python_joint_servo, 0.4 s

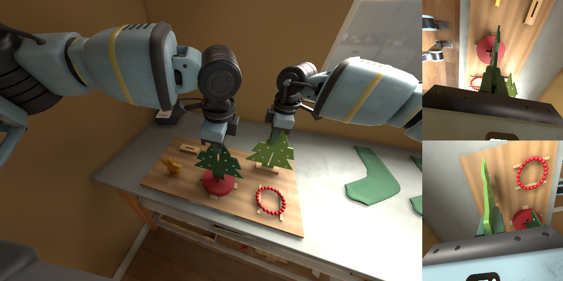R joints 132 22 -99 71 -79 89 -33, 613 -136 933, 0 0 -100, -99 14 0, 6. L joints 142 20 -99 101 102 -83 161, 496 42 982, 14 -1 -99, 98 -14 14, 6. Torso joints 356. Base. Head 10 42. Camera 214 14 1264, 73 12 -67, 17 -99 0
right.servo_j([2.296, 0.377, -1.726, 1.246, -1.378, 1.550, -0.575])
right.gripper.move(0.006)
left.servo_j([2.486, 0.351, -1.724, 1.754, 1.778, -1.452, 2.806])
left.gripper.move(0.006)
torso.move(0.356)
base.move(0.000, 0.000, 0.000)
head.move(0.168, 0.732)

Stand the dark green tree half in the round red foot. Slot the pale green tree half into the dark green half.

right.gripper.move(0.000)
left.servo_j([2.480, 0.345, -1.726, 1.761, 1.771, -1.447, 2.819])
left.gripper.move(0.000)
head.move(0.170, 0.732)
